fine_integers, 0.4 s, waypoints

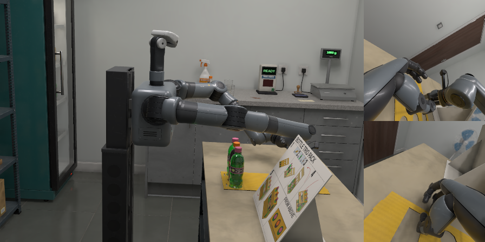R 703 -190 14, 15 0 -99, 3 -100 0, 12, tips 17 27 107, 26 66 109, 6 44 75, -13 40 67. L 671 38 135, -15 -99 4, -97 16 19, 56, tips 16 -10 123, 27 -83 125, 6 -83 125, -13 -40 66. Base. Camera 251 -1788 663, -5 97 -24, 100 6 4
70288,-19010,1384,-31295,-471,-2394,1186,1732,2652,10724,2569,6586,10883,560,4389,7530,-1310,4029,6700,67126,3831,13519,11570,-11178,9670,5627,1629,-1032,12349,2685,-8305,12482,560,-8314,12471,-1309,-4004,6638,0,0,0

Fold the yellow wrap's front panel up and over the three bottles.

70363,-19168,-610,-31234,-474,-2447,1190,1732,2640,10719,2554,6601,10889,560,4391,7541,-1294,4028,6669,67131,3838,13526,11591,-11206,9686,5606,1639,-991,12420,2739,-8317,12485,560,-8330,12474,-1324,-4002,6648,0,1,3
